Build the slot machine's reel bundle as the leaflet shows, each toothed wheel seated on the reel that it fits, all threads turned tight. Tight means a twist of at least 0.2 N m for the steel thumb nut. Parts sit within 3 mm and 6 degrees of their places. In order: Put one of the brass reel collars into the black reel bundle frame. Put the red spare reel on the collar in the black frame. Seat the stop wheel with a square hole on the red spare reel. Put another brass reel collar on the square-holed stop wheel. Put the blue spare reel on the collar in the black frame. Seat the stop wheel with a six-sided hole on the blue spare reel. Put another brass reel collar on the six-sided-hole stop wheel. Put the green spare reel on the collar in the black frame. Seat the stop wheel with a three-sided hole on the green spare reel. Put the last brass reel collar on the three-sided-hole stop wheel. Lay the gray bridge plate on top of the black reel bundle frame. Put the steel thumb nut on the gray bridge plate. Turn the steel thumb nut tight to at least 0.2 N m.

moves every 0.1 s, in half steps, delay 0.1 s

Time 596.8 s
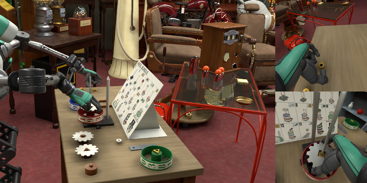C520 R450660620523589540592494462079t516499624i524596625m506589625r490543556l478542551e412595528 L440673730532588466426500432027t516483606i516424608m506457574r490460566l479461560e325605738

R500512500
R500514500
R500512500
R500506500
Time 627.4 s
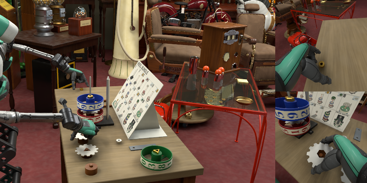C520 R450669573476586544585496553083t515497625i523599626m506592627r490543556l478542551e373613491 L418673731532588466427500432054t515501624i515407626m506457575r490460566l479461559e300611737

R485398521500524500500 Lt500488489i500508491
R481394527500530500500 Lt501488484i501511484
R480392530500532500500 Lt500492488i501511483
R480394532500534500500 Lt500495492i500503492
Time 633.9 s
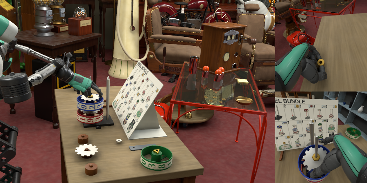C520 R449636612518585550597494476092t515494624i524600626m506601625r490540565l479539559e399597510 L418681732531588466426500432009t517473606i518440607m506457572r490460564l479461558e304611738

R524470415501508502500t500512500i500491499m500488500 Lt501493498i501507498m500500497r500500497l501500497
R560484424499512503500t500505500i500491499m500488500 Lt500493497i501509497m500500497r500500497
R582498431497514503500t500506500i500495500m500495500 Lm500500497r500500497l501500498
R587508433497516503500i500494500m500495500 Li502510496m500500497r500500497l500500498
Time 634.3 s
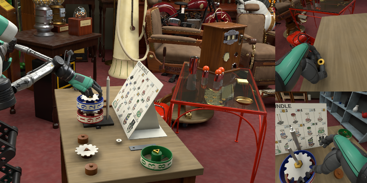C520 R459632596520585548595496469067t515506624i524588625m506587625r490540566l479539560e392600502 L418680732532588466426500432007t518470607i518439608m506457569r490460561l480461555e304611738

R585514432499516503500t500506500i500498500m500499500r500500499l500500499 Lm500500497l500500498
R583520432499516503500t500510500i500496500m500496500r500500497l500501498 Lm500500497r500499497l500500498
R583524432498516501500t500501500i500499500m500499500r499500500l500501500e505502502
R581528433498516501500t500497500m500499500r500500501l500500501e509500505 Lm500499498l500499499
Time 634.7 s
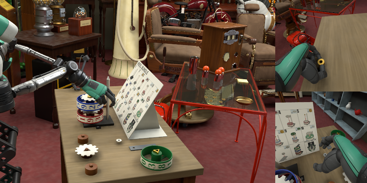C520 R476636583523586545591497459055t515514624i524584625m506584625r490540565l479539559e392602502 L418680732532588466426500432007t518470607i518439609m506457565r491459558l479461553e304611738

R581528433500516500500t500495500e511498506
R581530433500516500500 Lm500499498r499499499l500499499
R582530435498516501500
R580532436499516503500
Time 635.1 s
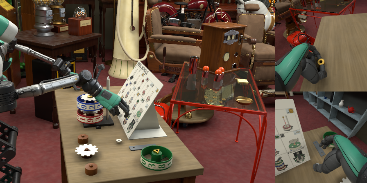C520 R493642569527587542586498449060t515510624i524584625m506585625r490540566l479539560e394602504 L418680732532588466426500432008t518470607i518439609m506455563r490459557l479460552e304611738

R581532438499516503500 Li501510495r500499499l500499499
R582532435498516501500
R582534435498516501500
R580534436498516501500e539498543
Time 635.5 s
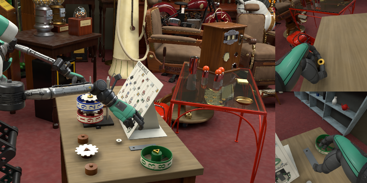C520 R510649556529587539580499441060t515510624i524584625m506585625r490540566l479539560e401603510 L418680732532588466426500432008t518470607i518439609m506455563r490458556l478459551e304611738

R579532438498516501500
R578528441500516500500
R567528447500514500500
R556524456498512501500
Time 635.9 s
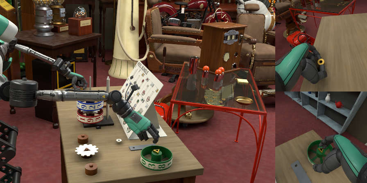C520 R526655543532588536574500433060t515510624i524584625m506585625r490540566l479539560e409605521 L418680732532588466426500432008t518470607i518439609m506455563r490458556l478459551e304611738

R542516470
R527510483499506498500
R514504492499504498500
hold
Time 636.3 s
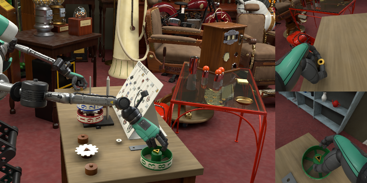C520 R532657538533588534571500430060t515510624i524584625m506585625r490540566l479539560e413608528 L418680732532588466426500432008t518470607i518439609m506455563r490458556l478459551e304611738

R501500502
hold
hold
hold
hold
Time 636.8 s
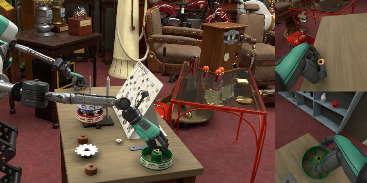C520 R532657539533588533571500430060t515510624i524584625m506585625r490540566l479539560e414608529 L418680732532588466426500432008t518470607i518439609m506455563r490458556l478459551e304611738

R501498502
hold
R499500503
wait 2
L500482500
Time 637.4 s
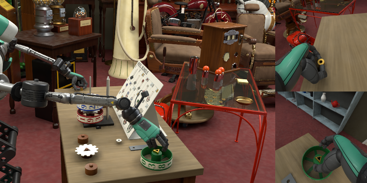C520 R532657539533588533571500430060t515510624i524584625m506585625r490540566l479539560e413608529 L418680732532588466426500432008t518470607i518439609m506455563r490458556l478459551e304611738

L500464496
R500498500 L508444471
L514436443
L521436416t498495496i502511494r500499500
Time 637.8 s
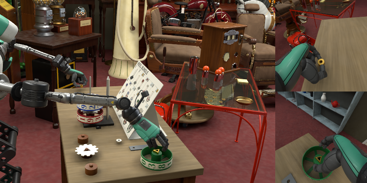C520 R532657539533588533571500430060t515510624i524584625m506585625r490540566l479539560e414608529 L420671727532588466427500432008t518470607i518439609m506455563r490458556l478459551e303610738

L526442403502500499500
L528446398
L528446396499500498500
L526446397499500498500
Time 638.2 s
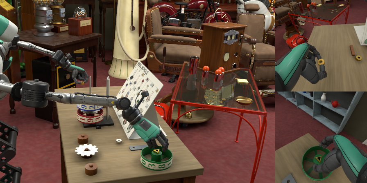C520 R532657539533588533571500430060t515510624i524584625m506585625r490540566l479539560e414608529 L425660707532589466427501432008t518470607i518439609m506455563r490457556l478459551e312606738

L526446397
L526446397502500499500e578460490
L526446397e581456483
L526444397e583454476
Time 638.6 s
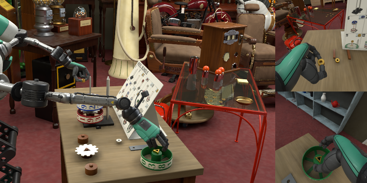C520 R532657539533588533571500430060t515510624i524584625m506585625r490540566l479539560e414608529 L430649686533589467427502432008t518470607i518439609m506455563r490457556l478459551e327599736

L526444397e585450466
L526446397499500498500e584450458
L526444397501502497500e583454450
L524446398e578454443
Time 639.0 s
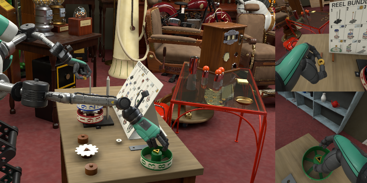C520 R532657539533588533571500430060t515510624i524584625m506585625r490540566l479539560e414608529 L435638665533589467427503432008t518470607i518439609m506455563r490457556l478459551e345589728

L526444397
L526444397499500498500
L524446398
L524446398501500497500e559462421
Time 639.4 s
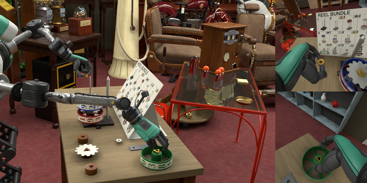C520 R532657539533588533571500430060t515510624i524584625m506585625r490540566l479539560e414608529 L441627644534588468427503432008t518470607i518439609m506455563r490457556l478459551e359581715

L523448400e552462415
L521452412e542468421
L518460426
L513470447
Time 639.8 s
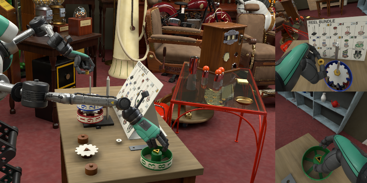C520 R532657539533588533571500430060t515510624i524584625m506585625r490540566l479539560e414608529 L445618626534589469427504432008t518470607i518439609m506455563r490457556l478459551e368574699

L508482467
L503490486
L500496496
hold
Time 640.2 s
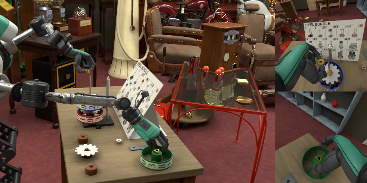C520 R532657539533588533571500430060t515510624i524584625m506585625r490540566l479539560e414608529 L446615622534588468427504432008t518470607i518439609m506455563r490457556l478459551e370574695

hold
L511502489499500498500
L522504478499500496500
L523510476497500497500
L519514482
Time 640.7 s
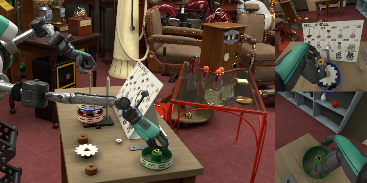C520 R532657539533588533571500430060t515510624i524584625m506585625r490540566l479539560e414608529 L450616618535588467427504432008t518470607i518439609m506455563r490457556l478459551e372575692

L509518490
L503520497
L500524500e503506501
L500530500e503506501
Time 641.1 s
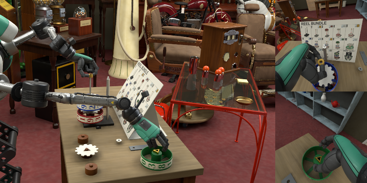C520 R532657539533588533571500430060t515510624i524584625m506585625r490540566l479539560e414608529 L451620617536587467427504432008t517470607i518439609m506455563r490457556l478459551e374577691

L500550500e506512500
L501566502
L501576502
L503576501
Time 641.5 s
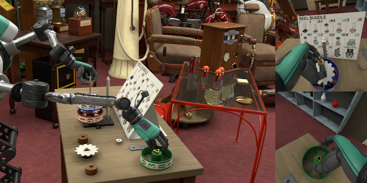C520 R532657539533588533571500430060t515510624i524584625m506585625r490540566l479539560e414608528 L451633617536587467427504432008t517470607i518439609m506455563r490457556l478459551e376581691

L503562501e513524495
L503546501e507514497
L503530501
L503522501
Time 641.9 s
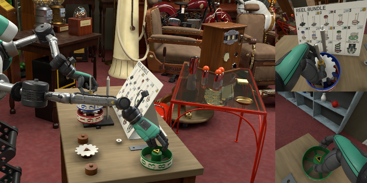C520 R532657539533588533571500430060t515510624i524584625m506585625r490540566l479539560e414608529 L451643617536587467427504432008t517470607i518439609m506455563r490457556l478459551e378584691

L503512501
hold
hold
L502500499500500500500
hold
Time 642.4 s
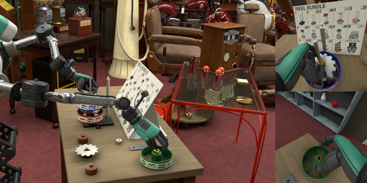C520 R532657539533588533571500430060t515510624i524584625m506585625r490540566l479539560e414608529 L451644617536587466427504432008t517470607i518439609m506455563r490457556l478459551e378585691

hold
hold
L500500500
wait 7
Lt499496498
R500506500t500502500i500499500m500499500 Lt499497499i501506497
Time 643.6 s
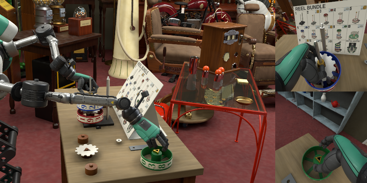C520 R532657539533588533571500430060t515510624i524584625m506585625r490540566l479539560e414608529 L451643617536587466427504432008t517470607i518439609m506455563r490457556l478459551e378585691

R499522498t500509500i500496500m500496500r500500499l500500498 L501504502t500499500i500501500
R499540496t500503500i500499500m500499500r499500500l500500499 L503506501t500501500i500499500
R499552496t500499500i500499500m500499500 L503506501t500502500i500498500
R500550500 Lt500503500i500498500
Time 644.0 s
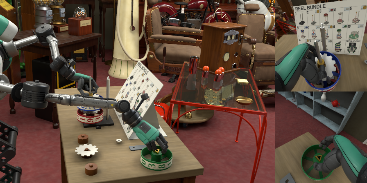C520 R532663538533588533571500430053t515514624i524582625m506582625r490540566l478539559e414611529 L451644617536587466427504432009t518470607i518438609m506455563r490457556l478459551e378585691

R500538500l501500501 Lt499504500i499497500
R501522502t500505500i500495500m500495500r501500500 L496498506t499506501i499495500m500500501
R500510500t500512500i500489500m500490500 L486490514t498511501i499490499m500501505r500500503l501502502
Ri500488500m500488500 L475476529501496502500t498515501i499489499m500500506r500501504l500502505
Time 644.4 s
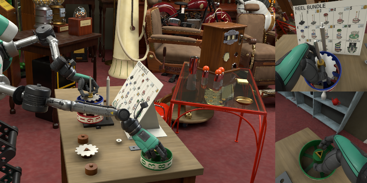C520 R532670538533588533571500430051t515514625i524580625m506580625r490540566l479539560e414613530 L450644618536587466427504432016t517475607i517433609m506455563r490457556l478459551e377585692

Rt500501500i500499500m500499500 L464462549501492502500t498508500m500500506r500502507
Rt501505499i500500499m500500499r500500499l500500499 L466458561500486506500t500501499m500500506e467474541
Rt501515497i499496499m500496498r500500497l500500497 L482466559500476511500m500501505r500500503l500499503e478476520
Rt502527492i499487497m500487496 L497476553501468514500r500500502l500499503
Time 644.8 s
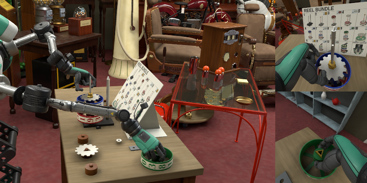C520 R532670539533588533571500430039t515520624i524574625m506574625r490540566l479539559e414613530 L444637628536588469432502427029t516484607i516424608m506456571r490459563l478461556e372580699

Rt502523494i499487498r500500497l501500497 L506488552502464516500t500499500m500500502r500500502
Rt502523494i499487498m500487497r500500497l501501497 L506496552502464516500r500501502
L504504552502464516500l501501501
Rt502523493r500500497l500500498 L504512552501464514500r500501501
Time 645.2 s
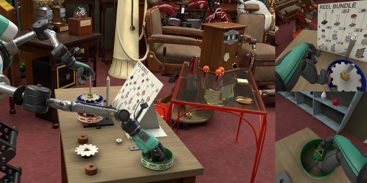C520 R532670538533588533571500430034t515523624i524572625m506573625r491540561l479540555e414613530 L445635639533592479451497413027t516483607i516424608m506456574r490459565l478460558e372580698

Rr499500497l500500498 L506520553501464514500
L506528553501464514500l500500501e510506487
L506536553502464516500e512510487
Rr500501498l500501498 L506540552501464514500
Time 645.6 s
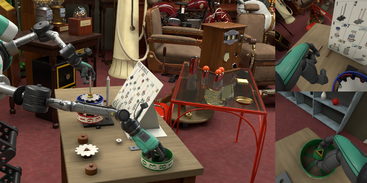C520 R532670538533588533571500430034t515523624i524572625m506573625r490540559l479540553e414613530 L446640650527595487476494403027t516483607i516424608m506456574r490460566l479461559e374582697

R498500501501500502500 L506546553501464514500
L506550553501464514500
L506556553502464516500
R500500500i498488497r500502499l500501499 L506558553502464516500
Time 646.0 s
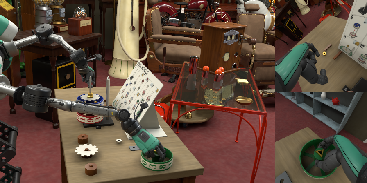C520 R532670538533588533571500429034t515523624i524572625m506573625r490541557l479541551e414613530 L447650661519598494502493400027t516483607i516424608m506456574r490460566l478461560e377588695

L506560553501464514500
L506558553501466514500
L506558553501466514500
L507554549501468513500
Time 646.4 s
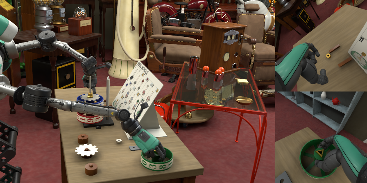C520 R532670538533588533571500430034t515523624i524571625m506573625r490542556l478542550e414613531 L448662672509600498527496404027t516483607i516424608m506456574r490460566l478461560e381597692

L506548543502472510500e516534474
L504536533501478508500
L503524523502484506500
L500514515501492504500
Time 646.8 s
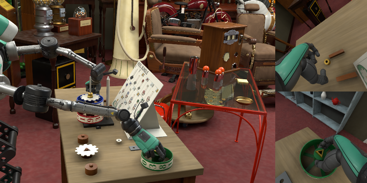C520 R532670538533588533571500430034t515523624i524571625m506572625r490542556l478542550e414613531 L449671680501600500545499410027t516483607i516424608m506456574r490460566l478461560e383604688

hold
hold
hold
hold
